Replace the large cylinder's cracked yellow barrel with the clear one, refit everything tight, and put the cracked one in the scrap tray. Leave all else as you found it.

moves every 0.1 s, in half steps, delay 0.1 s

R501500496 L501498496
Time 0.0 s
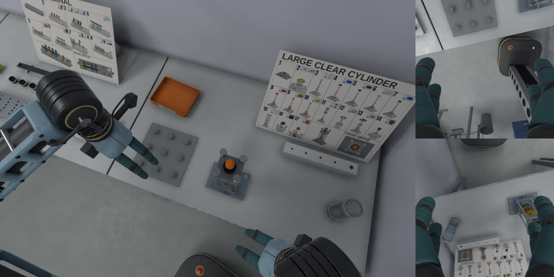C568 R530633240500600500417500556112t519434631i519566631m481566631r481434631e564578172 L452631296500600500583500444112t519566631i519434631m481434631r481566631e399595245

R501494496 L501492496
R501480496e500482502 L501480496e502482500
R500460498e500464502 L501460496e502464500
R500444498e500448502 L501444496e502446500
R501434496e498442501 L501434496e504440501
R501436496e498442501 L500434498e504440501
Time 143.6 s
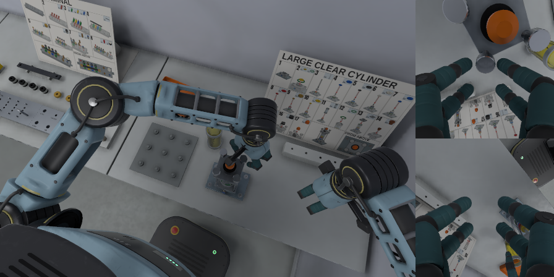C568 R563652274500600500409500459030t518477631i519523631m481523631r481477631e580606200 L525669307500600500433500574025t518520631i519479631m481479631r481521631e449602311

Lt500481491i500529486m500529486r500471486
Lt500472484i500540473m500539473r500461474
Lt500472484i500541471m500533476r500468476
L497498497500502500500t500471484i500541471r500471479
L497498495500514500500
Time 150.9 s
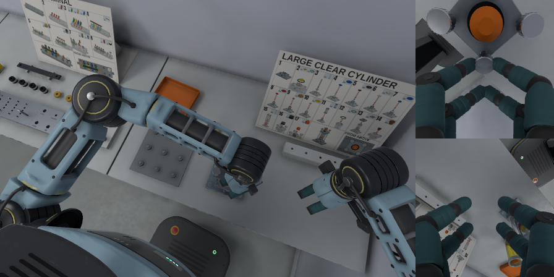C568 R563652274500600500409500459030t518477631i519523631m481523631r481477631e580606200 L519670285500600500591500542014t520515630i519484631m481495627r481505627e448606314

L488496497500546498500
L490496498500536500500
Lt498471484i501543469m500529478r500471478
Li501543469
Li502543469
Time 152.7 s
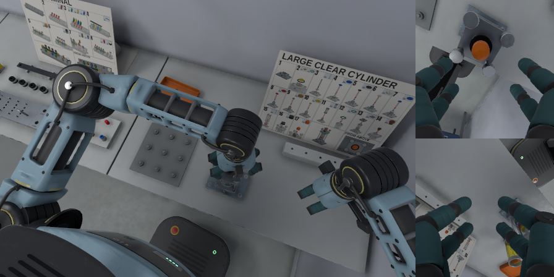C568 R563652274500600500409500459030t518477631i519523631m481523631r481477631e580606200 L513656296501600500600499508077t519547631i519454631m481456632r481544631e439603318

L446496635501538502500
L447498631501536502500m500499500
L450504628502536500500
L457524607502530500500
L468554575502522500500
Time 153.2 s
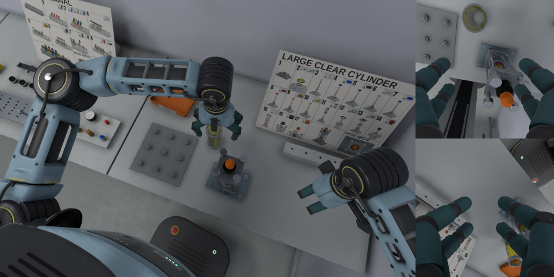C568 R563652274500600500409500459030t518477631i519523631m481523631r481477631e580606200 L503656323501600500599499483079t519548631i519452631m481453631r481548631e426606324

L482584541502512500500
L492604515
L498606500
L499594494
L499566494
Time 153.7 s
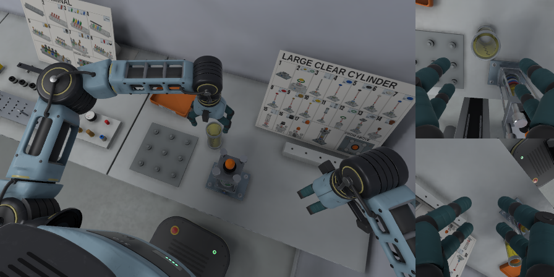C568 R563652274500600500409500459030t518477631i519523631m481523631r481477631e580606200 L499674333500600500596500473079t519548631i519452631m481453631r481548631e423616327

L497538495
hold
hold
hold
L498498500
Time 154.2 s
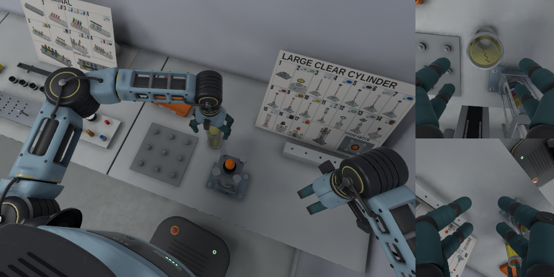C568 R563652274500600500409500459030t518477631i519523631m481523631r481477631e580606200 L499680332500600501596500473079t519548631i519452631m481453631r481548631e423618327

L498500500
L499514498498500500500t500493500i500510500m500510500r500490500
L499530498t500497500i500503500m500502500r500497500
L499544498t500490500i500514500m500514500r500485500
L498548500t500501500i500498500m500498500r500502500
L496546499
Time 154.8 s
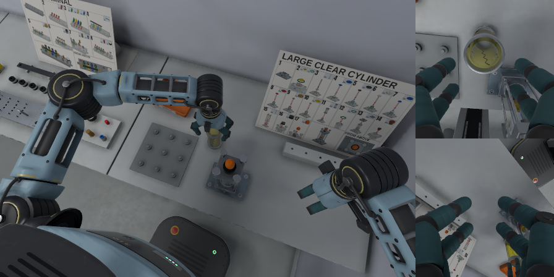C568 R563652274500600500409500459030t518477631i519523631m481523631r481477631e580606200 L500685332500600500596500473064t519541631i519460631m481461632r481539631e424620327

L497540497e504510499
L497526497t500502500e506508499
L499514498e504504499
Le504500499
hold
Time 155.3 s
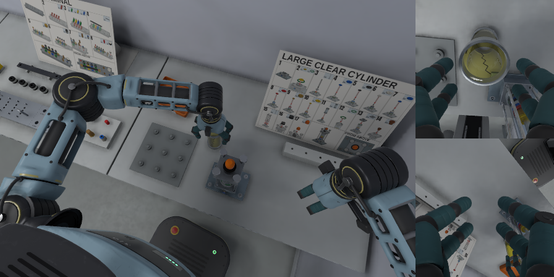C568 R563652274500600500409500459030t518477631i519523631m481523631r481477631e580606200 L500692332500600500596500473073t519545631i519455631m481456632r481544631e424622327

hold
hold
Lt500489500i500511500m500511500r500489500
hold
Lt500489500i500511500m500510500r500489500
Lt500498499i500503499m500503499r500496499
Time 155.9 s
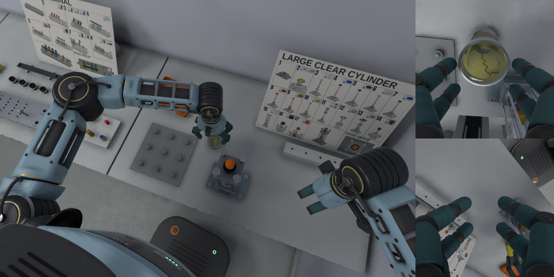C568 R563652274500600500409500459030t518477631i519523631m481523631r481477631e580607200 L500692332500600500596500473056t519535631i519463632m481464632r481536631e424622327

Lt500494499i500511498m500510498r500490498
Lt500488498i500521496m500519496r500482496
Lt500484496i500526494m500523494r500478494
Lm500516495
L496488499t500482496i500526494m500510497r500490497
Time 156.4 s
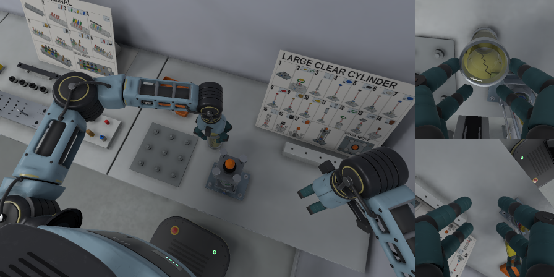C568 R563652274500600500409500459030t518477631i519523631m481523631r481477631e580607200 L500692332500600500596500473052t519534631i519466631m481481628r481520628e424622327

L496468499t500486498i500520496m500498501r500501501
L496444499t500489499i500516497m500492503r500508503
L496422501t500492500i500513498m500488504r500511504
L487418513500502500500t500493500i500511499m500489503r500511503
L472430532500504500500t500494499i500509499m500491502r500509502
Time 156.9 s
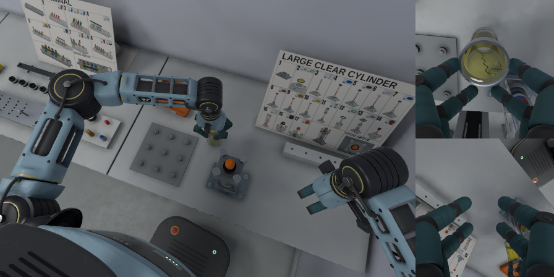C568 R563652274500600500409500459030t518477631i519523631m481523631r481477631e580607200 L500683332501600500596499473052t519534631i519465631m481480629r481519629e423617327

L455452559500506500500t500494499i500508499
L438474582500508500500t500492499i500511498m500499500r500501500
L425490600500510502500t500489499i500516498m500505499r500495499
L420496607500510500500t500486498i500521496m500511498r500490498
L419500609500510500500m500510498
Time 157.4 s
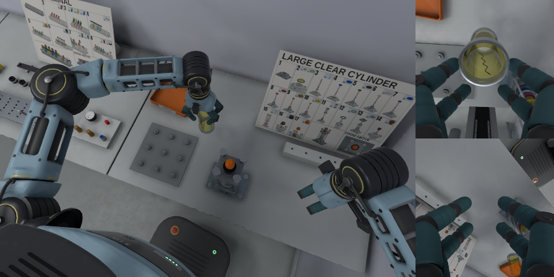C568 R563652274500600500409500459030t518477631i519523631m481523631r481477631e580607200 L491676344501600499595499469053t519533631i519464631m481475630r481524630e416616328

L420500607502510500500t500489498i500518497m500504499r500496499
L418500606502510500500t500492499i500515498m500496501r500503501
L418498606502512500500t500493499i500512499m500492502r500507502
L423502603502510500500t500495499i500510499m500491502r500508502
L431508593502510500500i500509499m500493501r500507501
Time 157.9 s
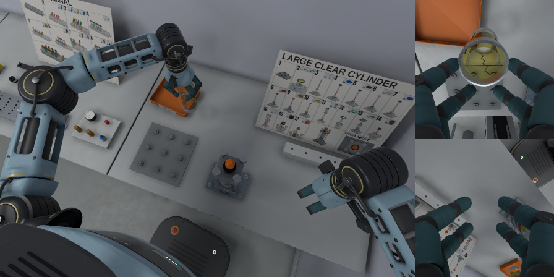C568 R563652274500600500409500459030t518477631i519523631m481523631r481477631e580607200 L474676369501600499592499461053t519533631i519464631m481478630r481521629e408618328

L446520572t500496500i500508499m500495501r500506501
L465534543502504500500t500494499i500511499m500499500r500501500
L483534521t500491499i500516498m500505499r500495499
L492524506t500487497i500521496m500510497r500490497
hold
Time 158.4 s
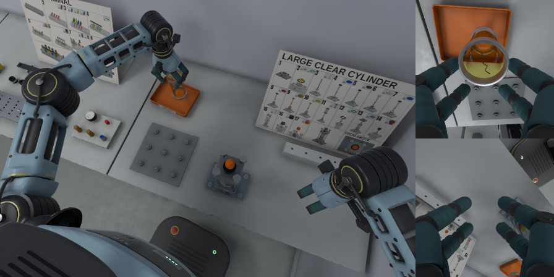C568 R563652274500600500409500459030t518477631i519523631m481523631r481477631e580607200 L465680380500600499591499458053t519533631i519464631m481474630r481525630e408621329

Lt500489498i500518497m500504499r500496499
Lt500492499i500514498m500498501r500503501
Lt500494499i500512498m500494502r500506502
Lt500495500i500510499m500493502r500507502
Lt500495500i500509499m500493502r500507502
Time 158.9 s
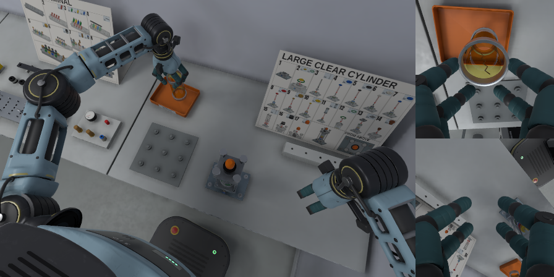C568 R563652274500600500409500459030t518477631i519523631m481523631r481477631e580607200 L465682381500600499591500458053t519533631i519464631m481478630r481522629e408621329

L501496496m500496501r500504501
Lt500492499i500513498m500501500r500499500
Lt500490499i500515498m500505499r500495499
Lt500490498i500516497m500506498r500494498
Li500515498m500504499r500496499
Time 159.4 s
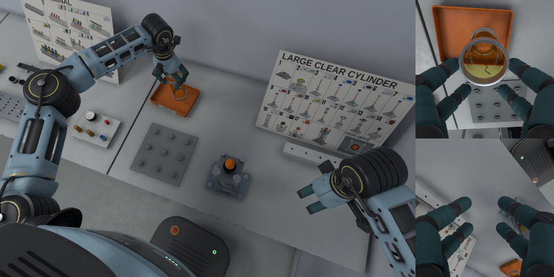C568 R563652274500600500409500459030t518477631i519523631m481523631r481477631e580607200 L465682380500600499591500458053t519533631i519464631m481477630r481523630e409621329

Lt500492499i500513498m500499500r500501500
Lt500494499i500511499m500496501r500504501
L499502498t500495499i500508499m500494501r500506501
L499516498t500496500m500494501r500506501
L499534498t500494499i500510498m500498500r500502500
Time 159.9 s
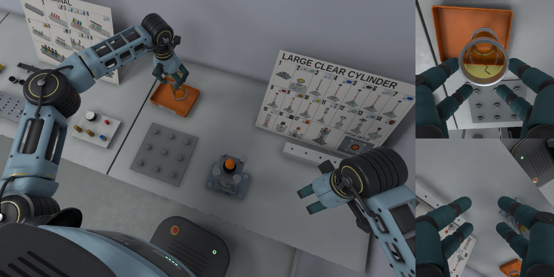C568 R563652274500600500409500459030t518477631i519523631m481523631r481477631e580607200 L465682380500600499591500458053t519533631i519464632m481476630r481524630e409621329

L499542498t500491499i500515498m500504499r500496499
L499540498t500487497i500520496m500511497r500489497
L499530498t500486497i500522496m500511497r500489497
L499522498t500487498i500520497m500507499r500493499
L499514496t500491499i500516498m500499501r500501501
